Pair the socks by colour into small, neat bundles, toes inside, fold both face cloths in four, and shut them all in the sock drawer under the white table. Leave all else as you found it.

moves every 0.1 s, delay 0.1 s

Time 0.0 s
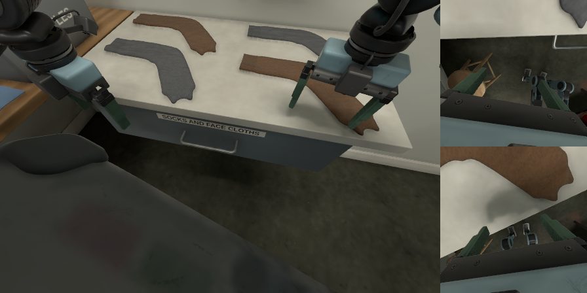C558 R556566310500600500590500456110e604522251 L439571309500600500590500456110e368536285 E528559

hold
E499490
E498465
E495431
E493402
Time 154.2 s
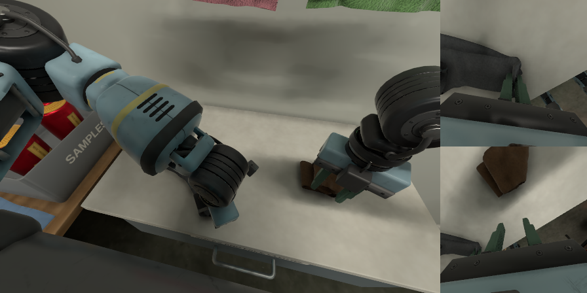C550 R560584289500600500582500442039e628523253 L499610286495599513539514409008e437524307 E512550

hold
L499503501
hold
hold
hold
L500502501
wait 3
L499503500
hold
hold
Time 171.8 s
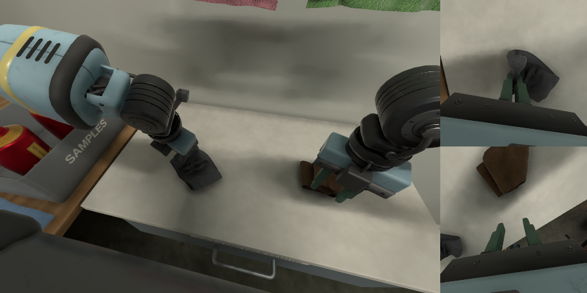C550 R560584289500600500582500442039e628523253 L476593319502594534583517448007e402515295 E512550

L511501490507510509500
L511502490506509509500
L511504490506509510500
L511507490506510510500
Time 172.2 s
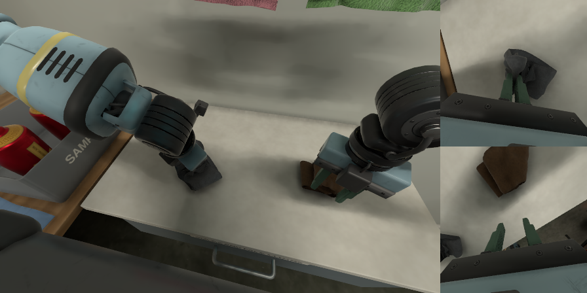C550 R560584289500600500582500442039e628523253 L481594315495590543572534439007e413512298 E512550

L511508491504509510500
L510509492503508511500e534496505
L508511493501508512500
L508513493500508512500
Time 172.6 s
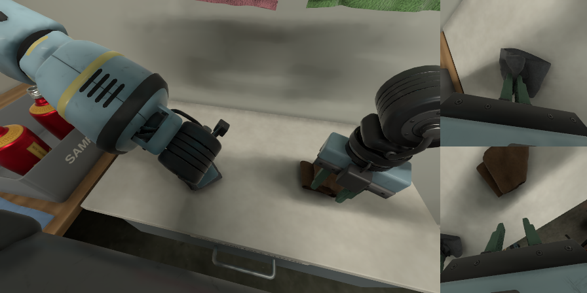C550 R560584289500600500582500442039e628523253 L486597311487586550556548433007e427510302 E512550

L507514494500507510500
L506513495500506509500
L504510497500504507500
L502507498500503504500
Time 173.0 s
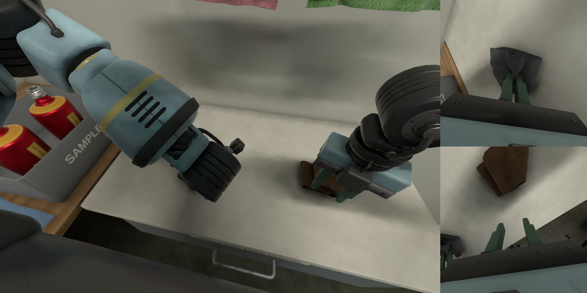C550 R560584289500600500582500442039e628523253 L488603309479583551542555428007e439512303 E512550

L501503499
hold
hold
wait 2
L501500499501500502500
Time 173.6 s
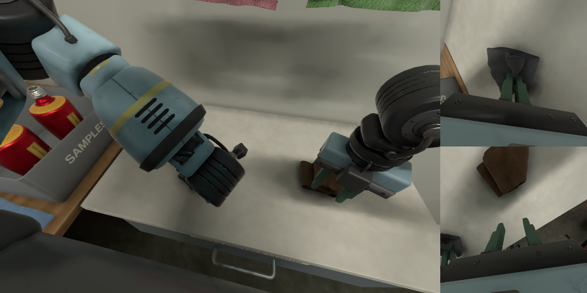C550 R560584289500600500582500442039e628523253 L489604309478583551539556427007e442513304 E512550

L501500497503500503500
L502501497505500503500
L502501497506500503509
L500500500
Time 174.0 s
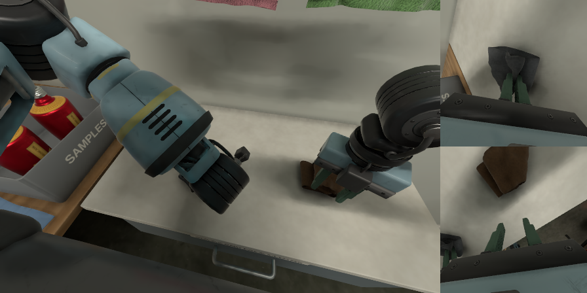C550 R560584289500600500582500442039e628523253 L489604308476580555538560429007e446514304 E512550

L498499502501500501513
L497497504
L498496503
L500496500
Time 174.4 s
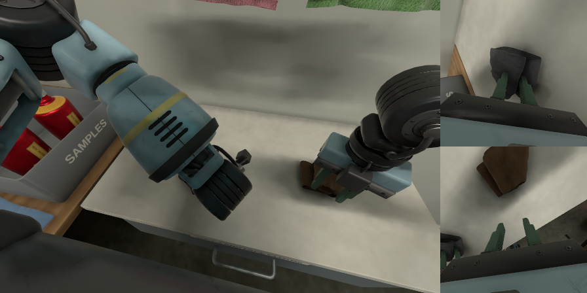C550 R560584289500600500582500442039e628523253 L489604308474578557536563431025e448513303 E512550

L501495497
L503493495499499499500
L504490492498499499503e500491497
L504486489496497498500e498489496
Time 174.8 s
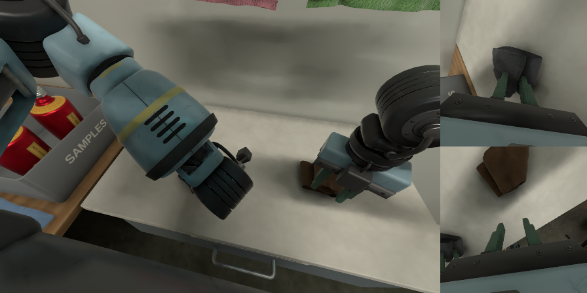C550 R560584289500600500582500442039e628523253 L489601307474578557537562431025e447512303 E512550

L505483487495496497503
L501483492494493494500
L496485497494490491500
L491488500494488490500
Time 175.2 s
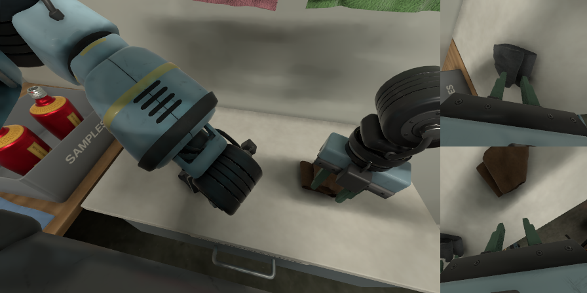C550 R560584289500600500582500442039e627523253 L491595303475583550545556430030e444508302 E512550

L487490501494487490505
L484492503494487489500
L482493504494488489500
L480493504494488489500
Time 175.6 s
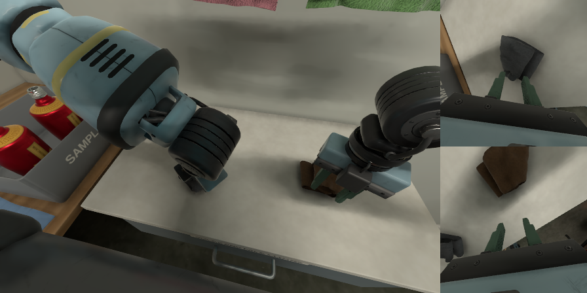C550 R560584289500600500582500442039e628523253 L486590304480590538565541436035e428508301 E512550

L478492504494488490504e455504490
L479492504494488490500e457503487
L480491504495488489500
L480490504498487490500e459512486
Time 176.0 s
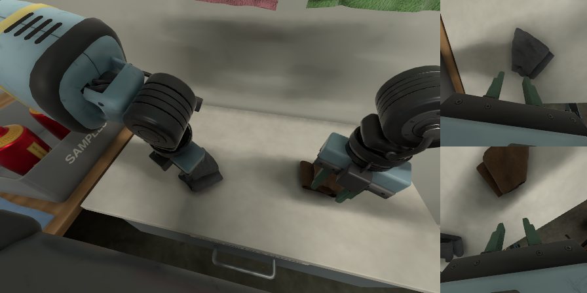C550 R560584289500600500582500442039e628523253 L477587305490596527581524447039e409509296 E512550

L480489505501487490503e461515485
L479488506504486490500e463513482
L479487506505487491500e465510480
L481488506504488492500e471513482
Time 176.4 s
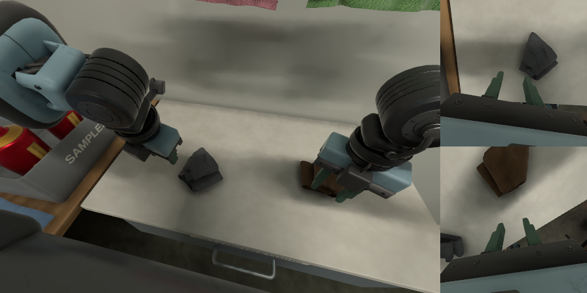C550 R560584289500600500582500442039e628523253 L468582307500596527593510465042e392515288 E512550

L484489506503490493500e475516485
L488493504502493495500
L492495503502495497500
hold
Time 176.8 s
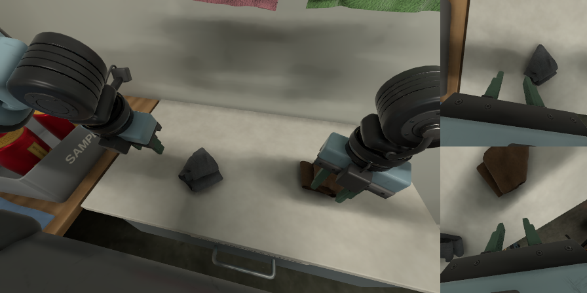C550 R560584289500600500582500442039e628523253 L461577309506595532598501479042e382520281 E512550

L499499500500499499500
hold
L500500500500500500500
hold
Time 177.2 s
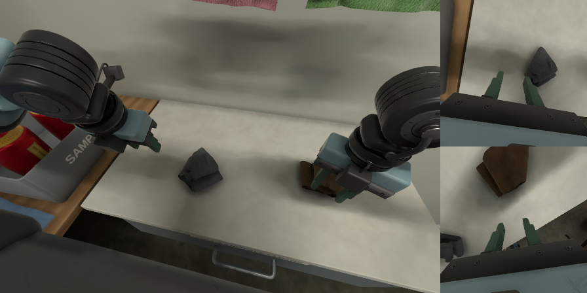C550 R560584289500600500582500442039e628523253 L460577309507594533598500482042e380521280 E512550

R500497500e501502500 L500497500e500505502
R500491500e502505501 L500491500e499506503
R500485500501500500500e502504500 L500485501e500502503
R500481500e501499500 L500481501e500496502
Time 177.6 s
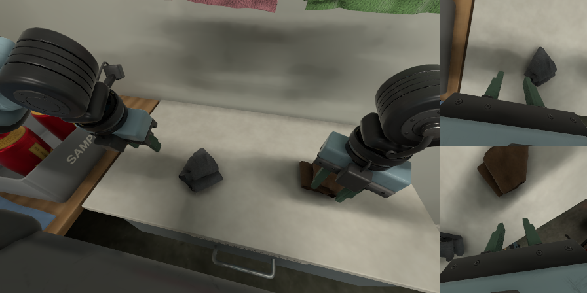C550 R560584289500600500582500442039e628526254 L460576310506594533598500481042e380524281 E512550

R500476500e500494500 L499476500e500492501
R500471501e499489499 L499471500501500500500e501489500
R500471500e498488499 L500472499e501488500
R500475500e498486499 L500475500e502486500
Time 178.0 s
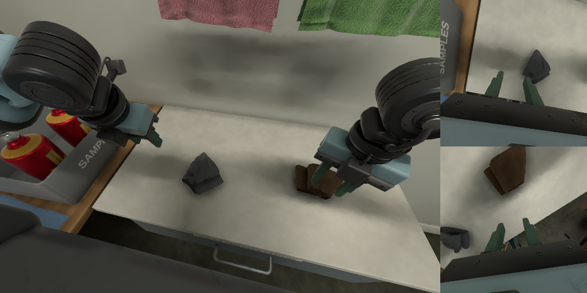C550 R561582292500600501582500442039e628532256 L461575312506594534598500482042e381530284 E512550

R500478500501500500500e498485498 L500477500e501485499
R500480500e498485498 L500480500e502486498
R500481500e498485498 L500481500e501486498
R500483500e498487498 L500483500e501487498
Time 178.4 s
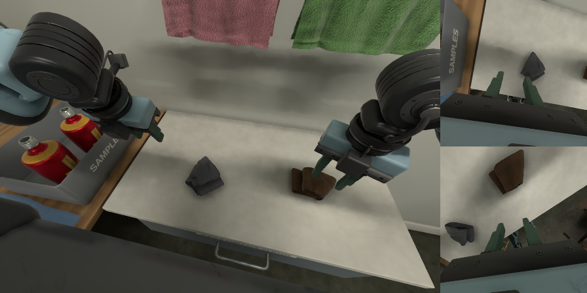C550 R561581295501600502582500442039e628536259 L461574316506594534598500482042e382533287 E512550

R500483500e498487497 L500483500501500500500e501487498
R500481500e497484497 L500481500e501485497
R500481500e497484496 L500481500e501485496
R500479500501500500500e496482495 L500480499e501483495
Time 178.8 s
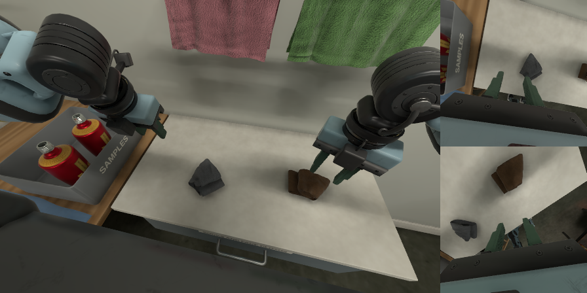C550 R562582299500600502582501442039e628538261 L462575319506593535598500482042e383536290 E512550

R500478500e496480494 L500478499e501481494
R500480499e496481494 L500479500e501483494
R500483499e495484494 L500483500e501486493
R500482500e494483493 L500482500e501486492
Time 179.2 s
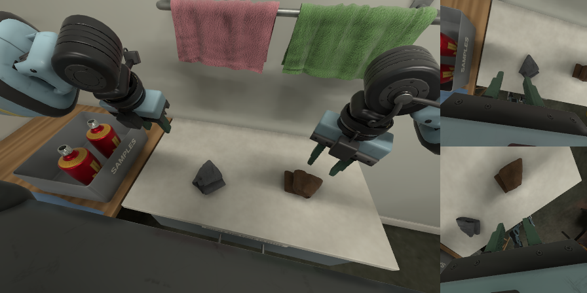C549 R563584305501600502582501442039e628541265 L463576326506593535598500482042e385539294 E512550

R499482500e493483492 L500482500e502486491
R499487500499500500500e492486491 L499488500499500500500e502489490
R500493500e491489490 L500493500e503492489
R501500500498500500500e494498494 L500500500498500500500e503501494
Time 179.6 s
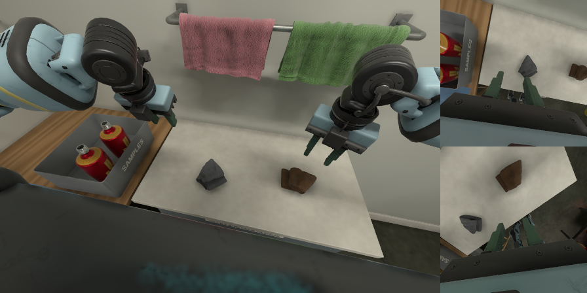C550 R564587314501600502582501442039e627544271 L465579335506594535598500482042e387544300 E512550

R500504500e497505499 L500504500e503507499
hold
hold
hold
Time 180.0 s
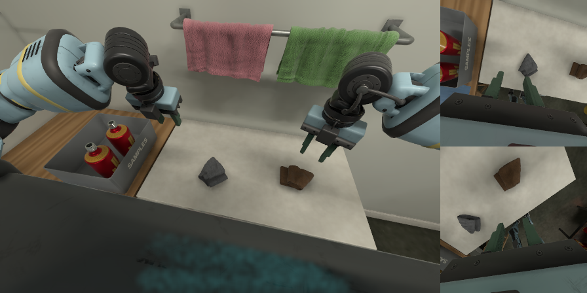C550 R565591319500600500582499442039e626548274 L466583340506594532598500482042e389548303 E512550

hold
L500499500 E499489
E496464
E491433
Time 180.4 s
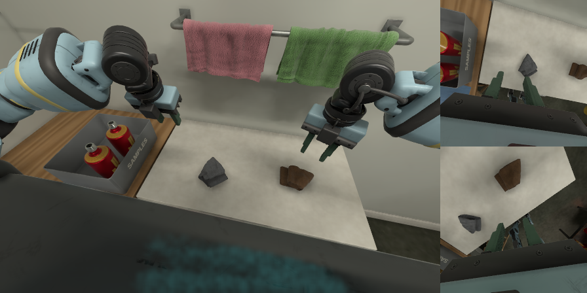C549 R565590319501600500582500442039e626548274 L466583340506594533598500482042e389548303 E512550

E488408
E487401
E489416
E493447
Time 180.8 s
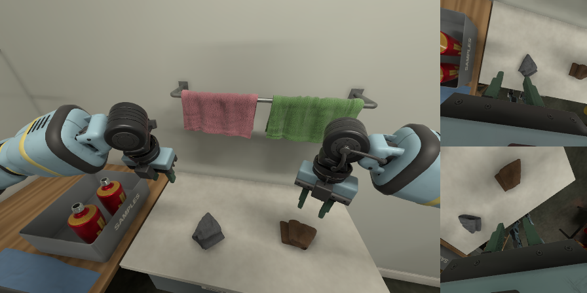C530 R562598318501600500584500446039e624555276 L461591335505594533599500486042e386556295 E509531

hold
hold
hold
hold
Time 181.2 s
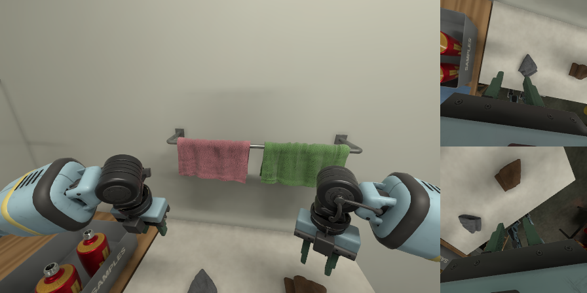C520 R560602319501600500585500448039e623560278 L459595333504594533599500488042e385560291 E508520

hold
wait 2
B500505500
B500513500
B501522499
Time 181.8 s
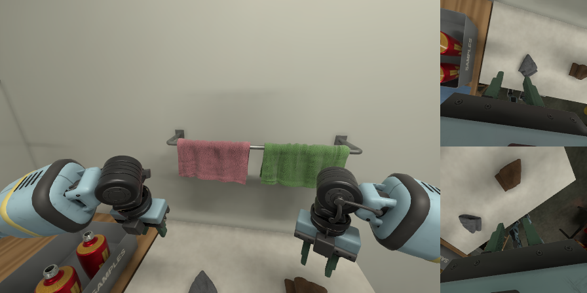C519 R559602319500600500585500448039e623560278 L458595333504594534599500488042e384560291 E508520

B501527499
B501530499
R500500500 B500529499
B500525499
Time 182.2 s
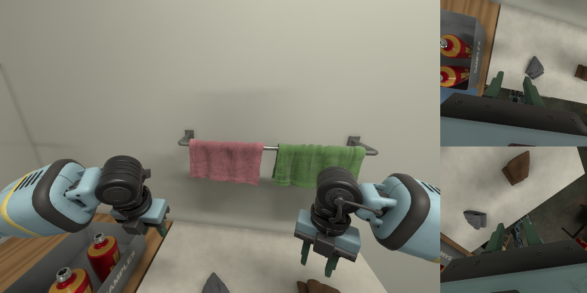C519 R560602319501600500585500448039e625560278 L459595333504594533599500488042e387560291 E508520

B500519499
B500511499
hold
hold
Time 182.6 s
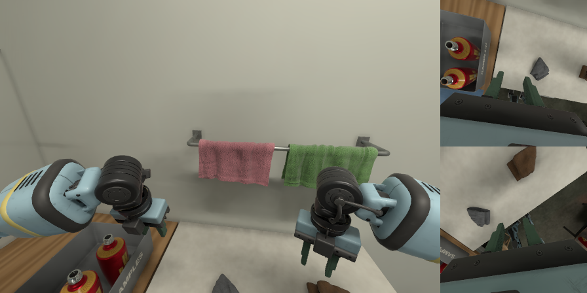C519 R560602319501600500585499448039e624560278 L459595333505594533599499488042e386560291 E508520

hold
hold
hold
hold
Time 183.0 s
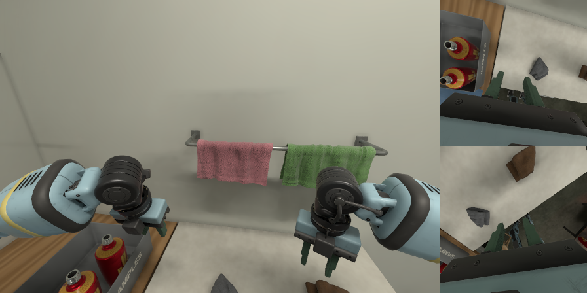C519 R559602319501600500585500448039e623560278 L459595333504594533599500488042e385560291 E508520

hold
hold
R499495501501501501500 L501495500500502501500
R497488502502503501503 L502489501500504502500
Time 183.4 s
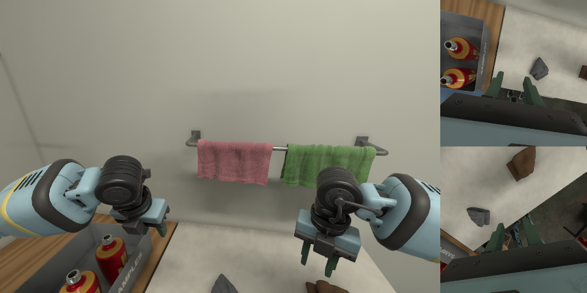C519 R559602319500600500585500448039e623560278 L459595333504594533599500488042e384560291 E508520

R496479504503505502500 L503482502500507503500
R495473505503507504500 L505476503500511505503
R493467508504509505500 L506470506500513506500
R492463510505510505500 L508466507500515507500
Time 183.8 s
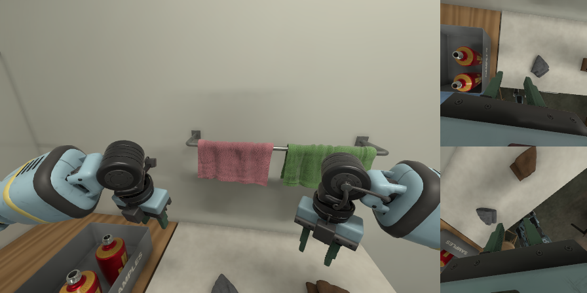C519 R558592321496600505580506440042e623557278 L460586334503594533597506475045e387557294 E508520

R491462512506510505500 L508466509499516507500e515472509
R492464513506510505500 L508467510500515507500e514468506
R492466514506510505500 L508469511500515507500e515468504
R492467515506510505503 L509470511500516507500e515468503
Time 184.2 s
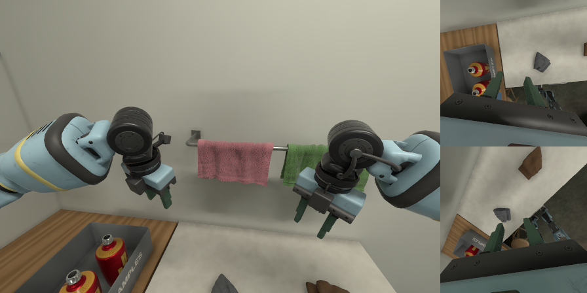C519 R554576326490598514569517430042e621550280 L464572339500595532587516454045e393546298 E508520

R492469516506510506500 L509472513500515507500e515471502
R492471517506510506500 L509474514500515507500e517472502
R492471518506510505500 L510473515501516507500e518476502
R492476518505510505500 L509477515501516507500e519480502
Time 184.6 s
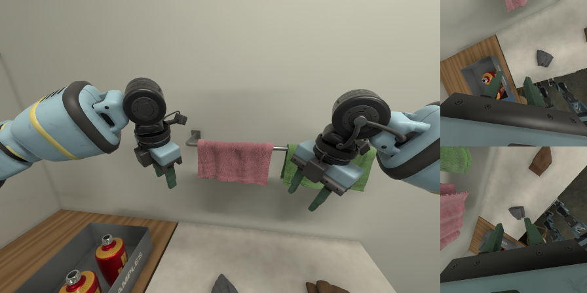C519 R550562333484596525556529422045e617544281 L467559344496595532572525435045e400533299 E508520

R492476519506511505500 L509478516501516507500e518483502
R491479519506511504503 L510480517501515506500e518487503
R491481522506513502500 L511483520502516505500
R490478525507514501500 L512480522504517504503
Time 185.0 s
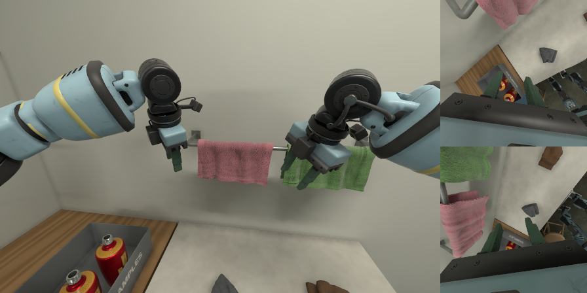C519 R546553341483592535540539417048e612539284 L471551352495594534552531420045e408526300 E508520

R489480527506514501500 L512480524504516504500
R489482529506514501500 L513482527504516504500
R490482531506515501500 L514483529504517504500
R491483532506515501500 L514485530503517504500
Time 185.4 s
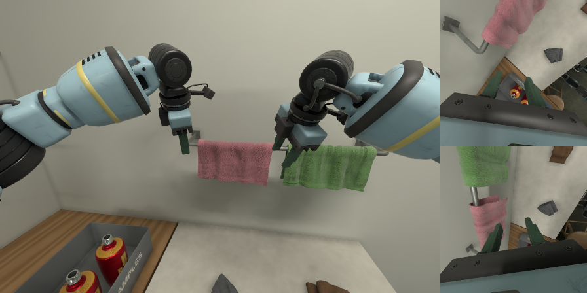C519 R541544353491588546521547414048e603533287 L477542363498592539529538412048e417523302 E508520

R492486533507515501500 L513487530503516504500
R494488532507514501503 L512489529504516504500
R496492530506514501500 L509492528504517504500
R498495529506514500500 L507496525504516503500e519497502
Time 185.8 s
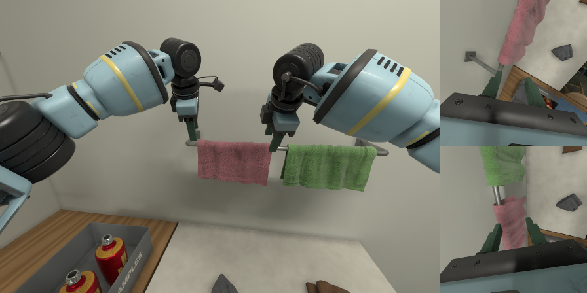C519 R538538367500584555501555416051e590528290 L482536376502590543504543410048e429521304 E508520

R500504525504509500500 L505506521503510502500
R501512519502504500500 L503514516502505501500
R503517514 L502518512
R502514509 L501514508
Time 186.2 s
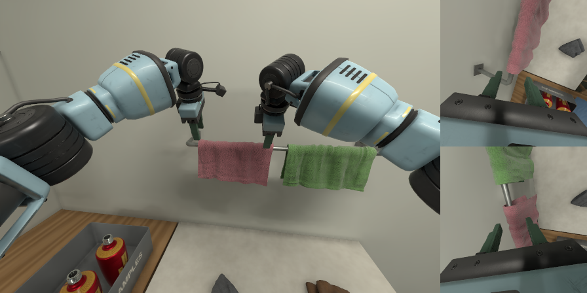C519 R538541377507581558491558419051e581528293 L484540385505589545490545411048e435522306 E508520

R501507504 L500507503
hold
R499500499 L500500499
hold
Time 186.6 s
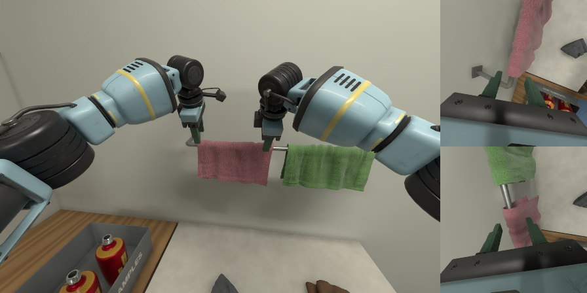C519 R538544379507581558491559419051e581529294 L484543386505589546490546412048e435524307 E508520

R500501501
hold
R500500500 L500500500
R501501500 L502501500
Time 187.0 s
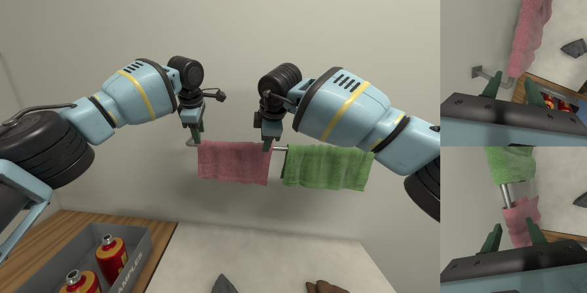C519 R538544379507581558491559419051e581530293 L484543386505589545490546412048e435524307 E508520

R503502502 L504503502
R505505504 L507505503
R506506505 L507507504
R505507506 L507509505499499500500
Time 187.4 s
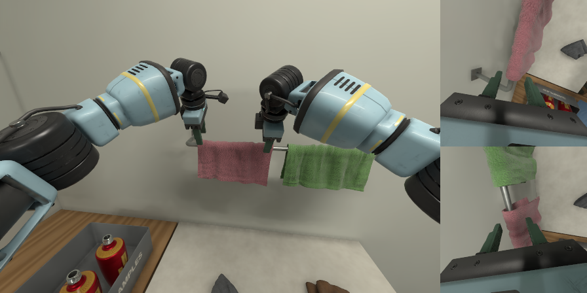C519 R540545380507581558491559419051e582530294 L486544387505589545490546412048e437525307 E508520

R504508507 L505509505
R502510507 L503510505
R501510507 L501510506
R501510507501500500500 L501511506
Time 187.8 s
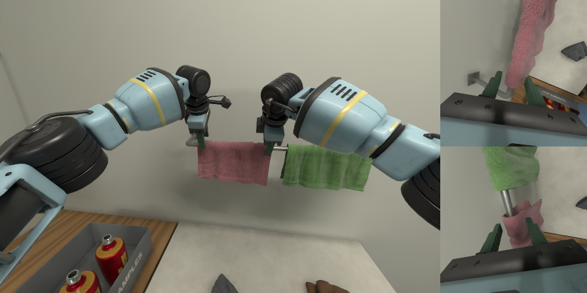C519 R541549383507581558491558419051e582532294 L488549389505589545491545411048e440527308 E508520

R501509507 L501511506
R501509506 L501510505
R500507505 L500508504
R500505504 L500506502
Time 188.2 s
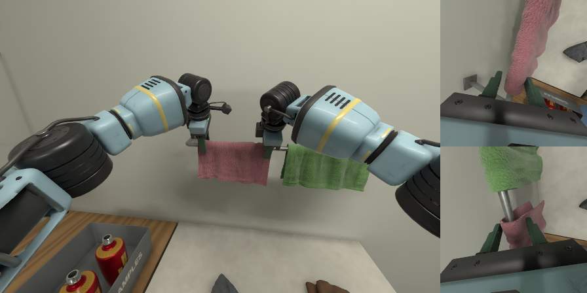C519 R541553386507581559491559420051e581534295 L488553392505589545491545411048e441529309 E508520

R500503502 L500503501
hold
L500500500
hold
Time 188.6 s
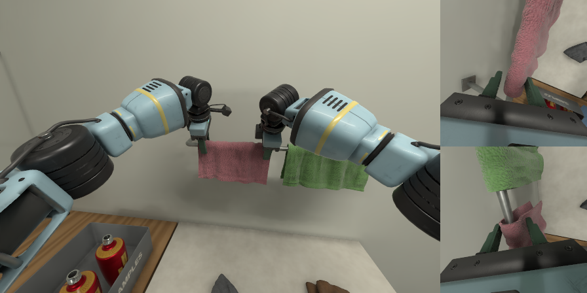C519 R541554387507581559491559420051e580535295 L488554392505589545491545411048e441530309 E508520

hold
hold
hold
R502500499
hold
